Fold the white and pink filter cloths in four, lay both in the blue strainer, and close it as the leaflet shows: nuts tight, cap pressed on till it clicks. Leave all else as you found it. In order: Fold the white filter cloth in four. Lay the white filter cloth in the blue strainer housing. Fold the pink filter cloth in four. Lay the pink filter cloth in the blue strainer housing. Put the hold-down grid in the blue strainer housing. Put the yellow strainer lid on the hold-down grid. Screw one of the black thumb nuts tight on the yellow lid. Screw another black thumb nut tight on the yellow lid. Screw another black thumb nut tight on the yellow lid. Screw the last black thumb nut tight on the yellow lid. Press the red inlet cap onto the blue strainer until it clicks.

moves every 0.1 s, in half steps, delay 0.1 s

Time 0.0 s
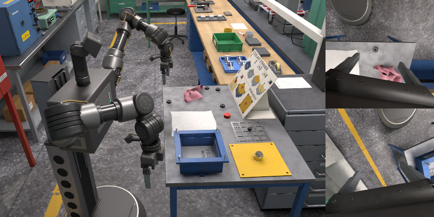C532 R481693438500600500520500598110e424615414 L497702648500600500520500598110e445614678

hold
R500496500 L500496500
R500488500e500490500 L500488500e500490500
R500478500e500478500 L500478500e500478500
R500468500e501466498 L500466500e502466501
R498458499e500458500 L500458500e500458500
R500446500e499452502 L500448500e497450498
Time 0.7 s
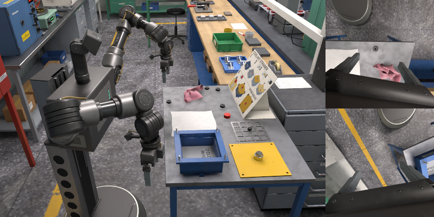C532 R481688438500600500520500598110e424608415 L497697648500600500520500598110e445608677

R500444500e498450503 L498446499e495450497
R500450500e499452502 L498448499e497452498
R498458499e500456500 L500456500e500456500
R500458500e500456500 L502456501e500456500
R500454500e500456500 L500456500e500456500
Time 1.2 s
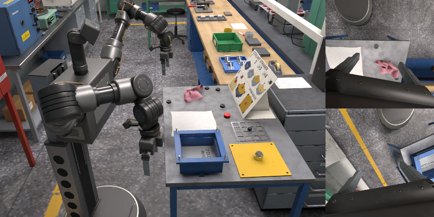C532 R481675438500600500520500598110e423596415 L497684648500600500520500598110e444596677

R500456500e500456500 L500458500e500458500
R499460502e501458498 L498460499e502460501
R500458500e500456500 L500458500e500458500
R500458500e500458500 L500458500e500456500
R500456500e500458500 L500456500e500456500
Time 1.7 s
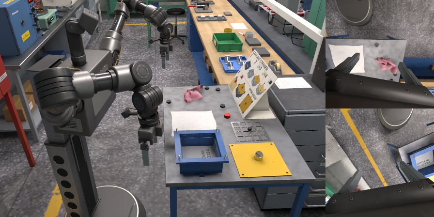C532 R481664438500600500520500598110e423585415 L497673648500600500520500598110e444585677

R500456500e500456500 L500454500e500456500
R500454500e500456500 L500454500e500456500
R500458500e500458500 L499458502e500458500
R500460500e500458500 L500460500e500458500
R500460500e500458500 L500460500e500458500
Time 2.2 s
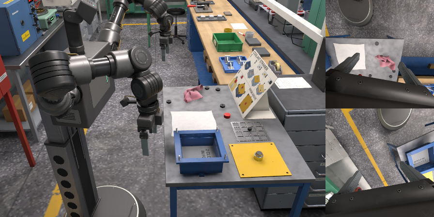C532 R481653438500600500520500598110e424575415 L497662648500600500520500598110e444574677

R500458500e500458500 L500458500e500458500
R498458499e500458500 L500458500e500458500
R498460499e501458498 L500460500e502460501
R500466500e502462497 L498468499e504462505
R500478500e503472495 L498478499e504472505
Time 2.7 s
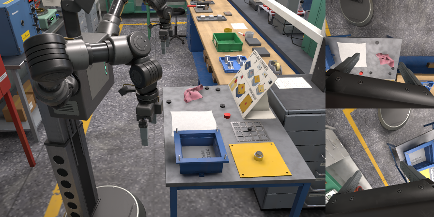C532 R481643438500600500520500598110e424564415 L497652648500600500520500598110e444564677

R500490500 L500490500
hold
hold
hold
hold
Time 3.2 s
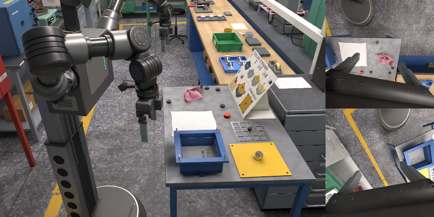C532 R481641438500600500520500598110e424562414 L497650648500600500520500598110e445562678

hold
L500498500 B501500503
B505500512
B512500527
R505500503 L501502503 B518501543
B523501556
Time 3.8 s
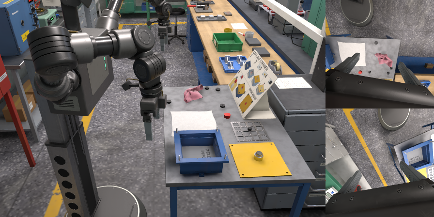C532 R489640442501600500515500599110e438562416 L494649652500600500515500599110e440562681

B527502565
L502500505 B530502570
R501498503 B531502573
B531502573
B529502570
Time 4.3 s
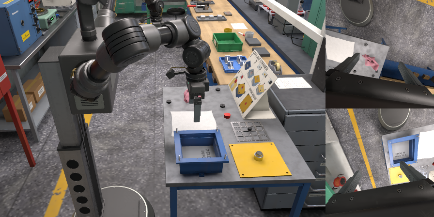C532 R528641470500600500490500600110e485562433 L481650675500600500491500600110e419562688

B526502560
L498500499 B522501550
R497500498 B516501536
L497498496 B509500522
R495498493 L498496495
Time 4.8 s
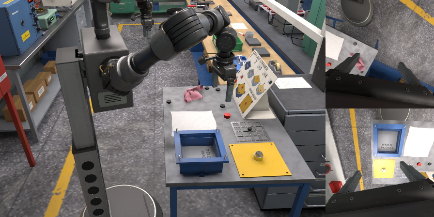C532 R552641497500600500472500596110e513562449 L467650689500600500472500596110e406562690

R493498492
hold
hold
hold
R504510514500490500500 L494522510493504496497
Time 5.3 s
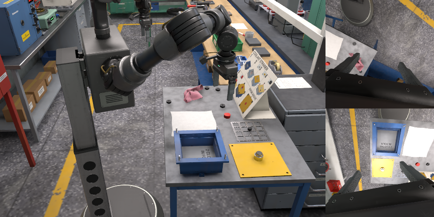C532 R552641496500600500471500596110e513562448 L467650689500600500472500596110e406562690

R502518524499480502493 L484544516484508488492
R500528537499470502500 L480578516475516479500
R502536549499460502487 L482602508471522474495
R503544559499452502500 L497618489470528476500
R508550564498446503494 L514616467472532477496
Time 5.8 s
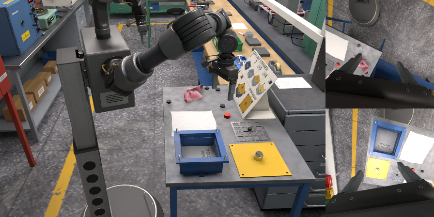C532 R552647504499600499449500586097e519564456 L463667691513597481485521597097e393589703

R510556563498444503500 L529606448474534476500
R513558562499442502494e549530564 L538598432477536476496
R509554562499444502500 L543588423481538476500
R506554563497444501494 L544580417483538477496e536682518
R507552566497444501500 L549570413485540478500e546690500
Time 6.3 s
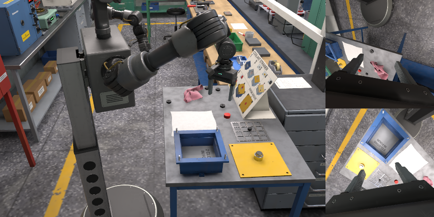C532 R555661520497600496414500552080e530570473 L472692676522587456522540589085e396624710

R507552568497442501494e537538569 L552562408488542477497e565654491
R509554565497442501500 L554554400489544478500e576608488
R510556560497444501494 L554546392491544479496e580582485
R510554560497444501500 L551536389493546475500e585566483
R508554564498442499494 L547532389494548474497e588560478
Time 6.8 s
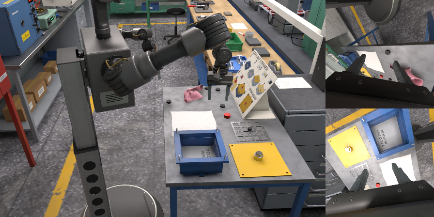C532 R557675537499600492400500504067e538579493 L485707651518578439560540569078e415653707

R508554567498442499500 L543528391496550475500e594550475
R510552568498444499494e511538575 L540524387498550476496e602548465
R511554566497444498500e507542573 L535518384500554472500e606538463
R509554565497444496494e506548570 L533516381502558471496e611528457
R509554565499442497500e503550564 L525512381504560468500e619514452
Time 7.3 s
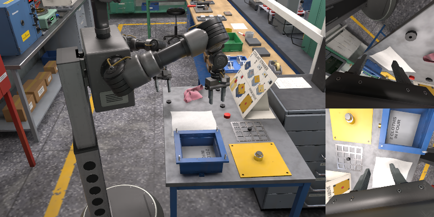C532 R559689554504599490411499455050e540589512 L495713622505573432592523532067e442664698

R508552564499444497495e504554558 L520512383507564467495e623502445
R509556562497444496500e499554559 L515512384511572465500e633488435
R508560559497442496500e496554555 L511512387515578460495e639478420
R510566556499442497500e495558550 L507516398519584458500e639458411
R508568551500442496500e498564540 L502520414522588457495e632444404
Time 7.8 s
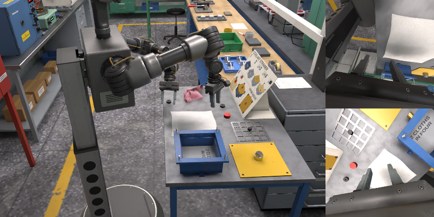C532 R561703570511599492444499417044e539603527 L499717593489580441596493471057e475661680

R508568548500444496500e496560537 L503522437526588457500e623426399
R505568544500446496500e493560533 L506522457530586459496e607422395
R504560537500452496500e496556523 L515520481534584460500e593414392
R503552531500460496500e497554514 L520518497538584462497e580408387
R503538523501470498500e498542508 L526514510535574467500e560418398
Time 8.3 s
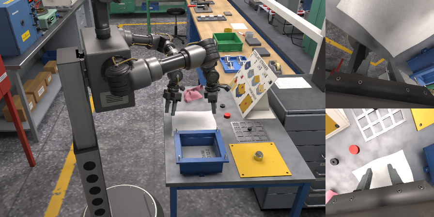C532 R563720582516599498487500401044e538618534 L502723581487596475542482411045e502640653

R503524515501480498500e498528503 L530508517531558474500e539434419
R502512508501490498500 L524504518524540481500e523458442
L517500514516528488500e514474459
L507500508507514495500
hold
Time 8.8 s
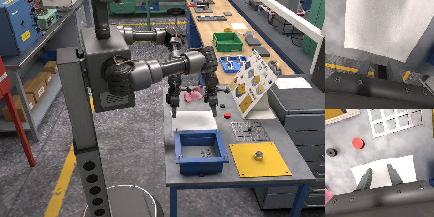C532 R563725584517598500500500400044e538622535 L507724585499600499500499400045e508630640

hold
hold
R497522501500502500500 L498524503500502500500
R497544501500504500500e497546505 L500548509
R495562502500504500500e495566504 L500564512500504500500
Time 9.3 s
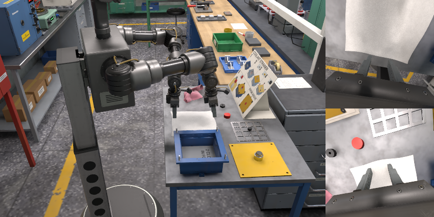C532 R563729584517599500498500400044e537626536 L507729585500600500498500400045e507634640

R499560502500504500500 L502562508
R498550499 L500550504
R498534499 L499536502501500498500
R498516499 L499518502
hold
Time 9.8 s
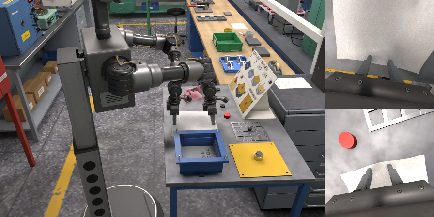C532 R563740585517599499496500400044e536636537 L508740587500600500497500400045e506642640

L500500500500500500497
hold
hold
R500500500
hold
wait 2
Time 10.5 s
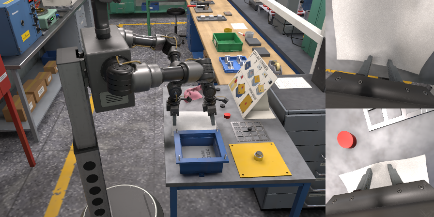C532 R563740585517599499496500400044e536636537 L508740587500600500497500400042e506642640

R500502500 L498502499500500500503
R500504500 L498504499
R500506500
R500506500 L500504500500500500497
hold
L500504500500500500490
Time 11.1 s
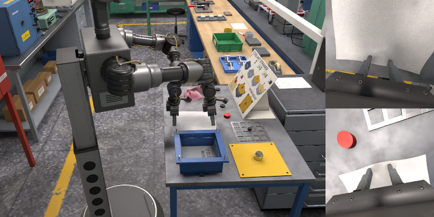C532 R563740585517598499496500400044e535636537 L508740587500600500497500400042e506642640

hold
L500504500500500500509
hold
hold
hold
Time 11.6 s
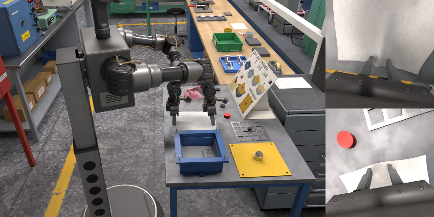C532 R563740585517598499496500400044e536636537 L508740587501600500497500400043e506642640

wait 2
R500506500500500500490 L502504501501500503490
R500506500500498500490 L502504501501498503490
R500506500500500500490 L502504501500500500490
R500506500500500500490 L499504502501502498490
R500504500500500500490 L499504502500500500490
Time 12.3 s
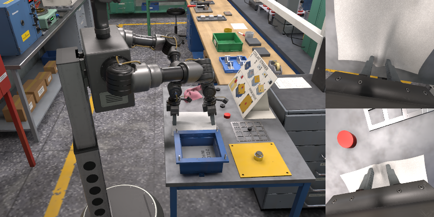C532 R563740585517598500496500400034e536636537 L508740586500600500497500400034e506642640

R500504500500498500490 L499504502500498500490
R503504499500500500490 L502504501500500500490
R503504499500502500490 L502502501500502500490
R501502498500502500494 L500502500500502500494
L500500500
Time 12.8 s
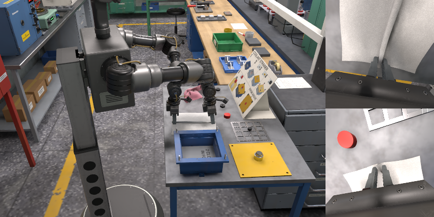C532 R563740585517598500496500400009e536636537 L508740587500600500497500400011e506642640

R500500500500500500497
hold
R500502500500500500506
R500500500500500500495 L500500500500500500495
hold
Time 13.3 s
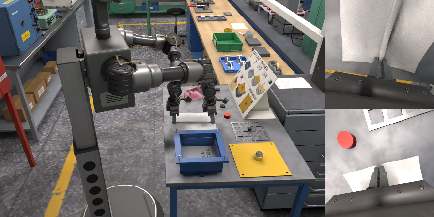C532 R563740585517598500496500400006e536636537 L508740587500600500496500400010e506642640

L500500500
hold
hold
L500498500
R500498500
R500496500 L500496500
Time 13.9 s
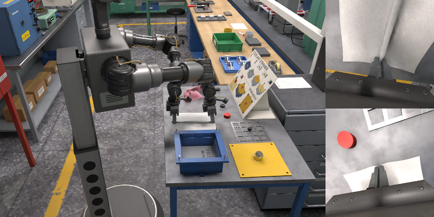C532 R563740585517598500496500400002e536636537 L508740587500600500496500400010e506642640

R500486500 L500486500
R500470500 L500470500
R500466500 L500468500
L500480500
hold
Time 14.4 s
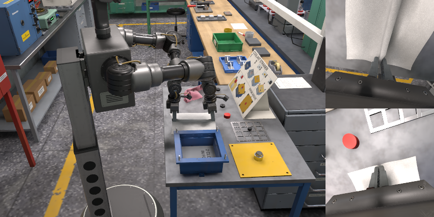C532 R563735585518598500496500400002e537632536 L508735587501600500496500400010e506638641

L500500500
hold
hold
R499480518507500499500 L501482519
R499460538516500500500 L502462538
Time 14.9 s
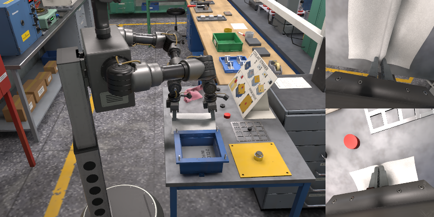C532 R563735585517598500496500400002e537631536 L508735587500600500496500400010e506637642

R502442558521500500500 L503442559
R501432572523500499500 L501432572501500503500
R502424579523500499500 L502424579504500505500e481424563
R503422580523500499500 L503422577508500507500e483402543
R505430569522500498500 L505430569509500508500e484406528
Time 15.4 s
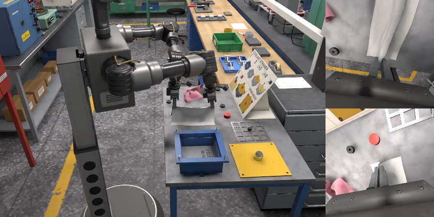C532 R563718601518597518496519402002e538623536 L508718603499600501496501400010e502620657

R505448549522500498500 L504446550509500508500
R510490503523500499500 L509490505509500508500
R511536456522500501500 L511536456511500509500
R512562426 L512562426511500509500
R511566419507500499500e524536424 L511564419511500509500e540534385
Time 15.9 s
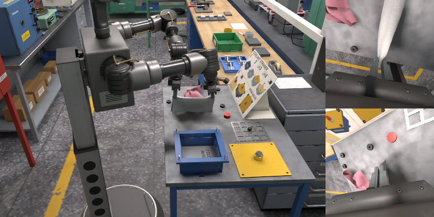C532 R565715604518592535496536407002e543626522 L510715606492599510496509401010e506618647

R503564426 L504564427510500506500
R495560435 L498560435509500505500
R494558437 L494558437509500505500
R498556435 L499554437508500507500
R500548434 L500548434506500506500
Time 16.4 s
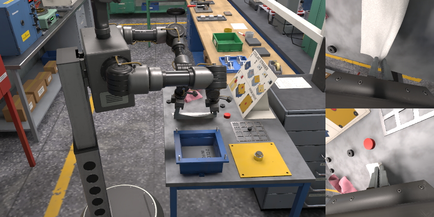C532 R565730586519591536497537407002e546634507 L511731588486597519495518402010e510629621

R499540437 L500538436505500503500
R498528446 L496530445
R494522458500500500512 L497522457501500498510
R497512473 L497512473498500499504
R500502484499500502521e501494489 L500502484500500500516
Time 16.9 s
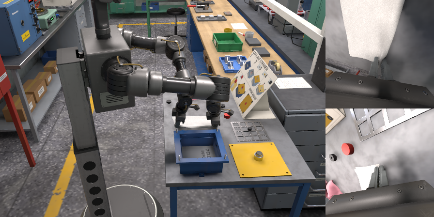C532 R565739572519591536496538407012e546638497 L510739574484596522495521402010e509636606

R501498487e502488492 L500498491500500500500
R500500484497502501500 L499494490500498500505
R500494488495516504500 L499482490496482500500
R501486489492534509500 L499466490494460499500
R501472494488558516500 L500452496492434498500e508474559
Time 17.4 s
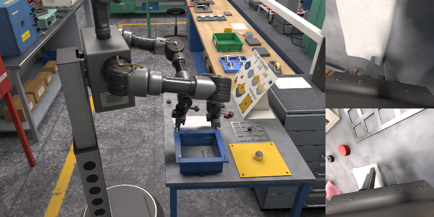C532 R565738569519592534489536407026e547636497 L510737571482597519503520402027e509635608

R499464493487576523503 L501442503490414497504e507468582
R495458493489590528500 L509448521487402495500e501480617
R492458489491596532505 L514460540488398493500
R486460488497598535500 L522474558490396490500
R478462486504598534500e501496489 L526480568492396489504
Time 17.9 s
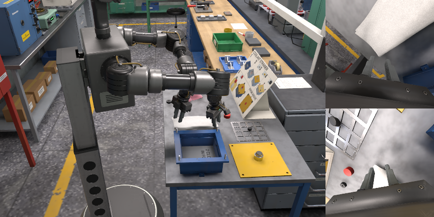C532 R564728567513598513424519438031e547633503 L512725576482598494573509432031e508632637

R469468485511598534500e503504470 L534486570494398490500
R460472489514592528506 L545488567495408488503
R430482498511562518500 L567490569498440492500
R405492511505526507503 L583496572499476497503
R400502531 L590502555
